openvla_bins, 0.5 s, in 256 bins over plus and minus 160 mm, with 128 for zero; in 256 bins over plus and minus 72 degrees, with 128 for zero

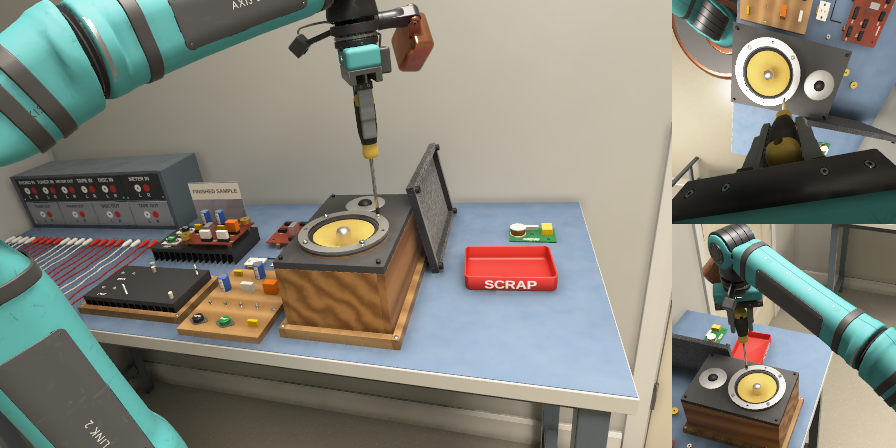R 48 -151 710, 15 90 42, -10 -40 91, 32. Camera 476, -15 -90 -42

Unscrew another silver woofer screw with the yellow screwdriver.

128 128 128 112 33 84 52
